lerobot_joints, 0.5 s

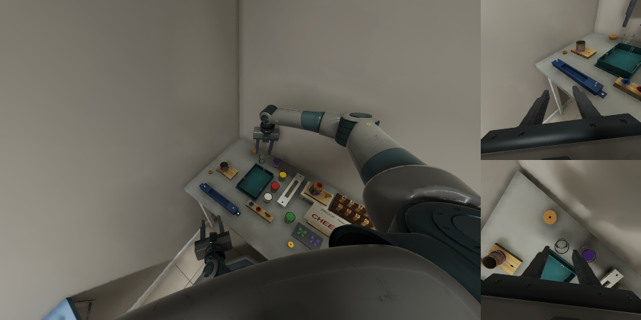R joints 65 40 -85 75 -106 74 -120, 670 -325 105, 0 0 -100, -40 -92 0, 59. L joints -14 16 -58 121 -51 -71 62, 373 38 78, 81 0 -58, 0 -100 0, 60. Torso joints 918. Base. Camera 126 -24 816, 58 -17 -79, -29 -96 0
{"right_j1.pos": 64.7, "right_j2.pos": 39.6, "right_j3.pos": -85.0, "right_j4.pos": 74.6, "right_j5.pos": -106.5, "right_j6.pos": 74.0, "right_j7.pos": -119.8, "right_grip.pos": 46, "left_j1.pos": -14.2, "left_j2.pos": 15.5, "left_j3.pos": -57.5, "left_j4.pos": 120.9, "left_j5.pos": -50.7, "left_j6.pos": -71.2, "left_j7.pos": 62.0, "left_grip.pos": 47, "t1.pos": 918.2, "forward.pos": 0.0, "left.pos": 0.0, "turn_left.pos": 0.0}

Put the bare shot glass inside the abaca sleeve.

{"right_j1.pos": 63.7, "right_j2.pos": 39.3, "right_j3.pos": -85.1, "right_j4.pos": 72.9, "right_j5.pos": -106.6, "right_j6.pos": 72.8, "right_j7.pos": -120.0, "right_grip.pos": 46, "left_j1.pos": -14.2, "left_j2.pos": 15.5, "left_j3.pos": -57.5, "left_j4.pos": 120.9, "left_j5.pos": -50.7, "left_j6.pos": -71.2, "left_j7.pos": 62.0, "left_grip.pos": 47, "t1.pos": 918.2, "forward.pos": -0.1, "left.pos": 0.1, "turn_left.pos": 0.0}
